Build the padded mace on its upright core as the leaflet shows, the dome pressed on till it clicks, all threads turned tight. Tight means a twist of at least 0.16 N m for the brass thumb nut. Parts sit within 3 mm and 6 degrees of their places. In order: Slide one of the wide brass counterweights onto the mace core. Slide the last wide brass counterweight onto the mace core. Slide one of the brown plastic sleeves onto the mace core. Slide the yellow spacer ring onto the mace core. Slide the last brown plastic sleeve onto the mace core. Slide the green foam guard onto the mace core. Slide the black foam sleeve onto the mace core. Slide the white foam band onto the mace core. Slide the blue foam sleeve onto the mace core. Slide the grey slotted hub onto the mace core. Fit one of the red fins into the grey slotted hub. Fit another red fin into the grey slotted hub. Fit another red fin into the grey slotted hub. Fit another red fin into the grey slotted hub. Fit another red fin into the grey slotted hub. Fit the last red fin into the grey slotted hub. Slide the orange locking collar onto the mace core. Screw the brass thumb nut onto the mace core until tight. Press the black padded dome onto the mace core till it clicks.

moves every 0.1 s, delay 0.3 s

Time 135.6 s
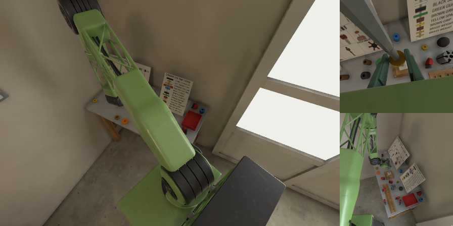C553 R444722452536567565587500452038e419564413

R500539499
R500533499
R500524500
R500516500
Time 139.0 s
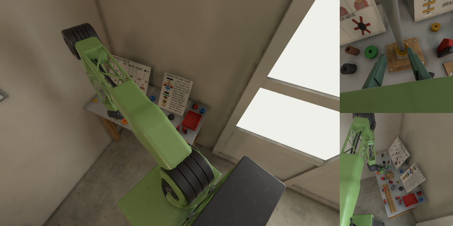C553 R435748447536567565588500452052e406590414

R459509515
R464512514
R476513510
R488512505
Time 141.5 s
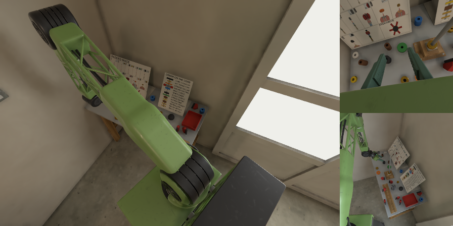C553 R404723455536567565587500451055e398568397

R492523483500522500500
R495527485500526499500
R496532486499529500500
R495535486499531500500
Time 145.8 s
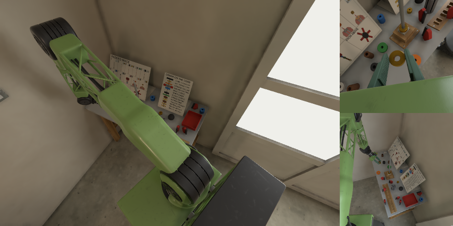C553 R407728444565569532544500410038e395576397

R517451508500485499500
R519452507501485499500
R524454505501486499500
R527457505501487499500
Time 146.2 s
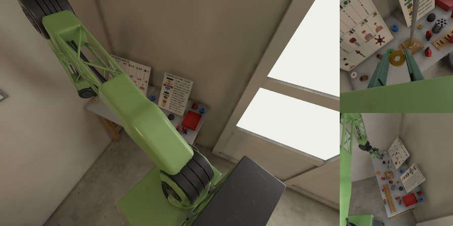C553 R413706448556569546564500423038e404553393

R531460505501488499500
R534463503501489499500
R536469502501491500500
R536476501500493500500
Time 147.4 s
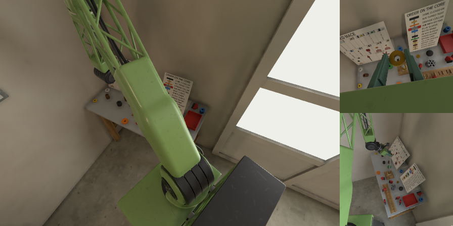C553 R444671451536567565588500452038e438517388

R499504500
R500511500
R500518499
R500521499
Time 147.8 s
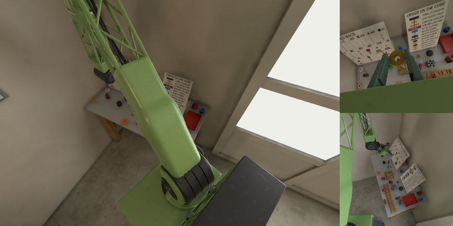C553 R444671451536567565588500452038e438517388

R499521500
R500521500
R500522500
R500522500
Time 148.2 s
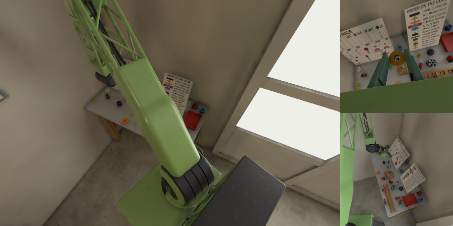C553 R444678451536567565588500452038e435522392

R500521500
R500521499
R500521500
R500522500
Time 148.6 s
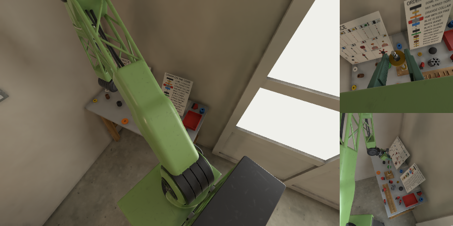C553 R444689451536567565588500452038e429533399

R500522500
R500521499
R500524499
R500530500
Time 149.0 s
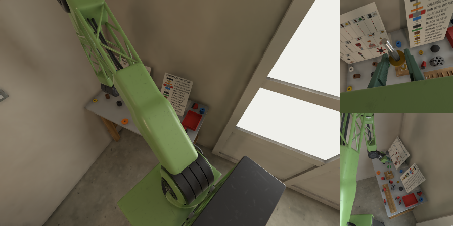C553 R444697451536567565588500452038e427540403

R499536501
R500540500
R500542499
R500543499
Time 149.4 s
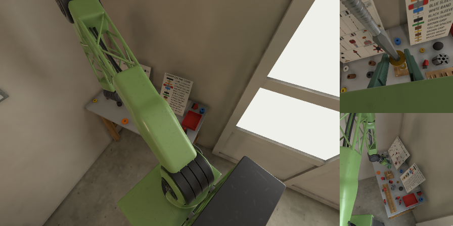C553 R444709451536567565588500452038e423551408

R500543500
R500543500
R500540499
R500535499
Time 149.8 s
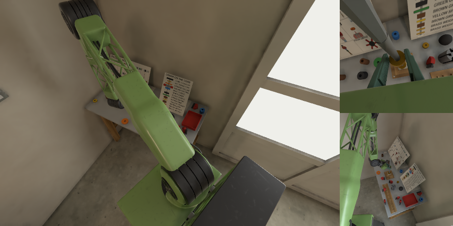C553 R444730451536567565588500452038e416575416

R499528500
R500520500
R500511499
hold
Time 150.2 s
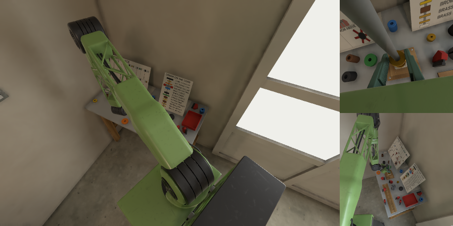C553 R444747451536567565588500452038e413591420

hold
hold
R500501500499500500514
hold
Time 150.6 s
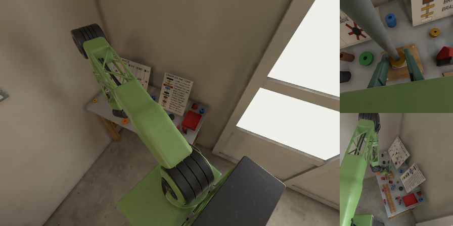C553 R444751451536567565588500452038e412594421

hold
hold
hold
hold
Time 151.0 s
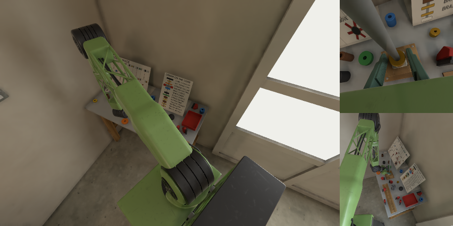C553 R444751451536567565588500452052e413594421

R492492494
R482484489
R468479489
R458479494
R453483503
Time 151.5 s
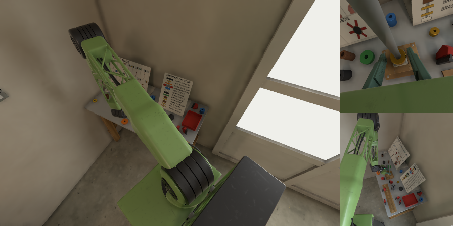C553 R441749449536567565588500452052e411592419

R451486511
R452492519
R454496525
R458500531
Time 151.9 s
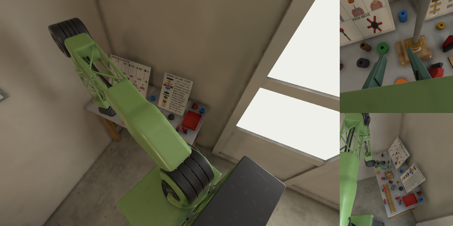C553 R420740450536567565588499452052e400582406

R460503534501500501497
R461505536
R461506537
R462507537500499500500
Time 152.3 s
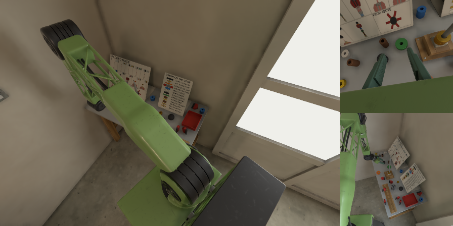C553 R401739462536567565587500451050e396584403

R462509536
R461509535
R461509534
R462510531
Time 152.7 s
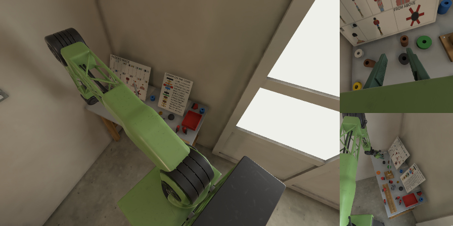C553 R386742477536567565587499451049e395591404

R464511527
R473510519
R483509511
R492506505
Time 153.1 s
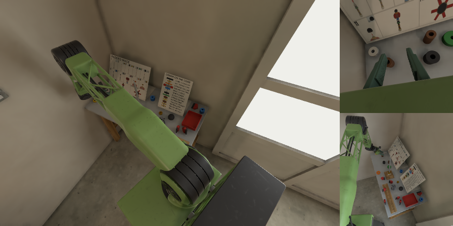C553 R367747492536567564587499451049e391609406

hold
hold
hold
R501510501
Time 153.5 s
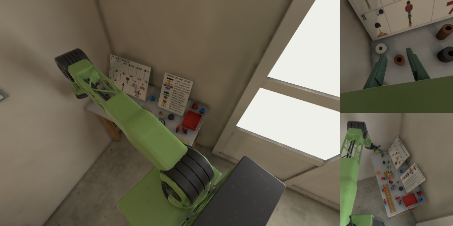C553 R362749495536567565588500452049e390615406

R501519501
R501527501
R500527500500500500489
R500523499
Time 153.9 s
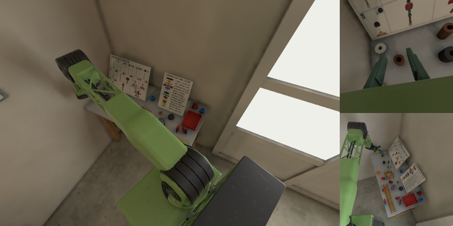C553 R362752495536567565588500452049e390616406

R499515500
R500507500
hold
R500500500
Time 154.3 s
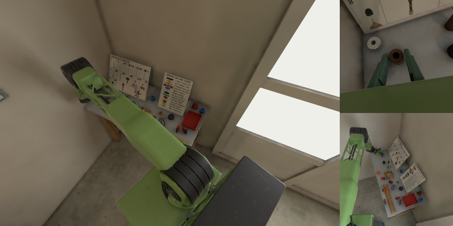C553 R362762495536567565588500452038e390627406

R500500500500500500485
R500500500
hold
hold
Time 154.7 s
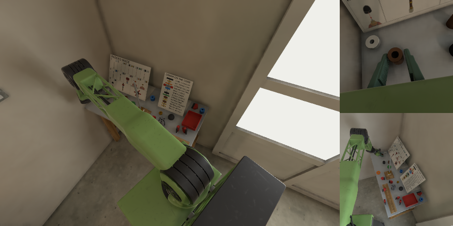C553 R362764495536567565588500452038e390629407

hold
hold
hold
hold
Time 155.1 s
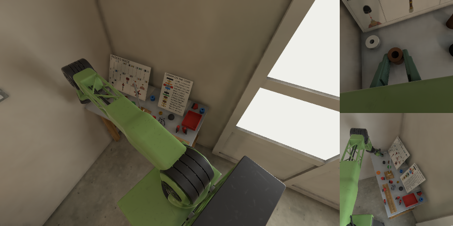C553 R362764495536567565588500452032e390629407

R501486500
R503470499
R507457496
R510452494
R515450492
R519451489
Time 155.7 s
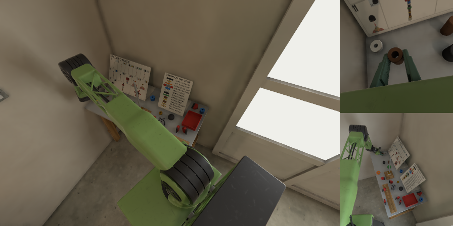C553 R364752495536567565588500452032e391617406

R522453487
R525455486
R528457485
R530459484
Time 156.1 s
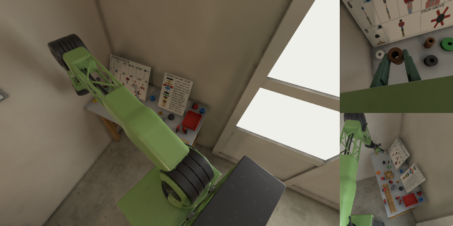C553 R370733491535567565588500452032e393598405

R532460483
R534461482
R534463482
R535465481
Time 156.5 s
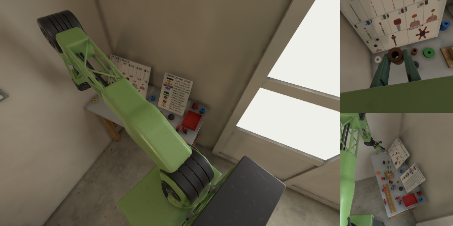C553 R383714484535567565588500452032e400574402

R536466480
R538467480
R539468480
R539470479
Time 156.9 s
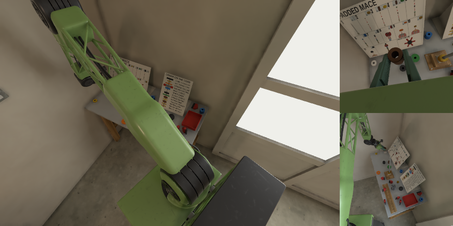C553 R398698476535567565588500452032e409554398

R539471478
R540472478
R541473478
R541475478
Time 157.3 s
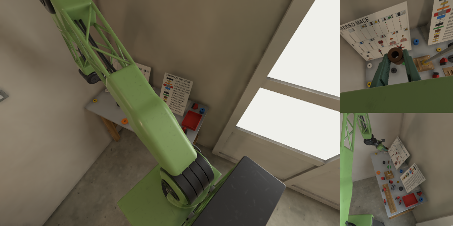C553 R415684466535567565588500452032e419536394

R540478479
R537482481
R528489485
R518496490
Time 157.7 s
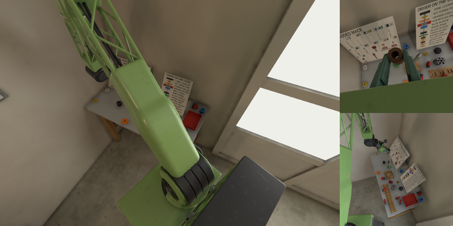C553 R435671455536567565588500452032e434519388

R509499496
R503500499
hold
hold
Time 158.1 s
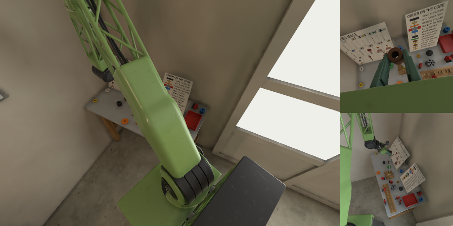C553 R443668451536567565588500452032e439514386

hold
R500508500
R500516500
R500520501
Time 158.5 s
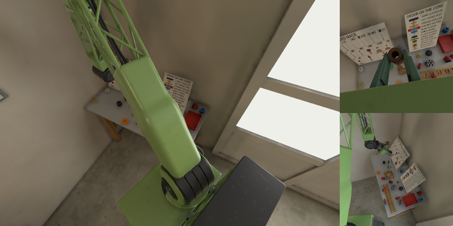C553 R443668451536567565588500452032e439514386

R500520500
R500521500
R499522500
R500521500
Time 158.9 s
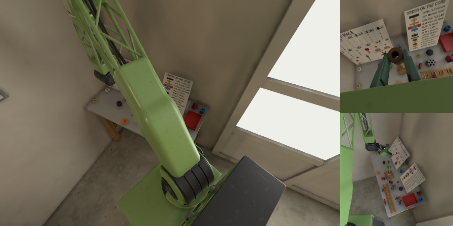C553 R444675451536567565588500452032e436519390

R500520500
R500521500
R500522500
R500522499
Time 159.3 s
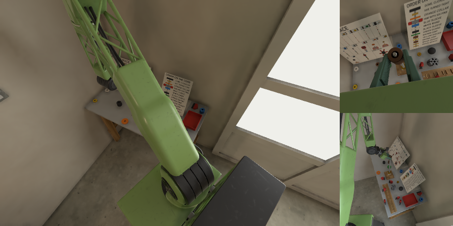C553 R443685451536567565588500452032e432527395

R500521500
R500521500
R500521500
R500525500
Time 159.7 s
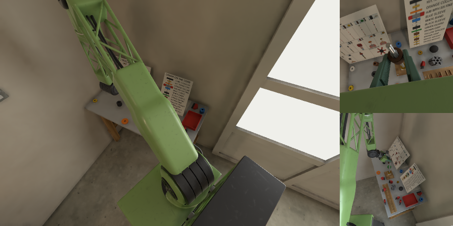C553 R443695451536567565588500452032e427538401

R500529500
R500535500
R500540500
R500542500
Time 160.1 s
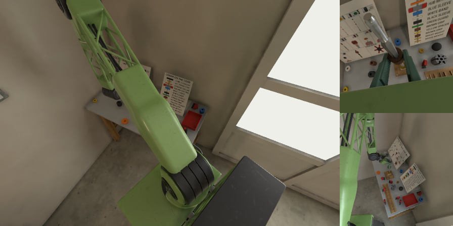C553 R444707451536567565587500452032e423549406

R500542500
R500542499
R500541500
R500537500
